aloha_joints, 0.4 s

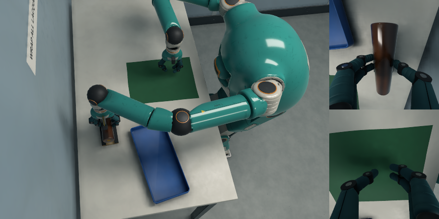R joints 100 57 -68 132 88 -92 -81, 359 -98 46, 1 -1 -100, -100 2 -1, 24, tips 0 -22 146, 12 20 147, -12 20 147. L joints 111 40 -71 48 -91 92 34, 672 161 75, 0 0 -100, 100 3 0, 39, tips 0 27 145, 12 -29 146, -12 -28 146. Torso joints 389. Base. Camera 565 691 1197, -11 -45 -89, -99 15 5
[1.940, 0.696, -1.242, 0.830, -1.588, 1.609, 0.588, 0.31, 0.000, 0.027, 0.145, 0.012, -0.029, 0.146, -0.012, -0.028, 0.146, 1.754, 0.989, -1.187, 2.304, 1.531, -1.605, -1.421, 0.19, 0.000, -0.022, 0.146, 0.012, 0.020, 0.147, -0.012, 0.020, 0.147, 0.389, 0.000, 0.000, 0.000]

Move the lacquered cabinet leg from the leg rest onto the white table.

[1.963, 0.703, -1.237, 0.831, -1.581, 1.636, 0.589, 0.19, 0.000, 0.009, 0.140, 0.012, -0.013, 0.142, -0.012, -0.014, 0.143, 1.753, 0.990, -1.187, 2.305, 1.531, -1.605, -1.421, 0.19, 0.000, -0.022, 0.145, 0.012, 0.020, 0.146, -0.012, 0.020, 0.146, 0.389, 0.000, 0.000, 0.000]
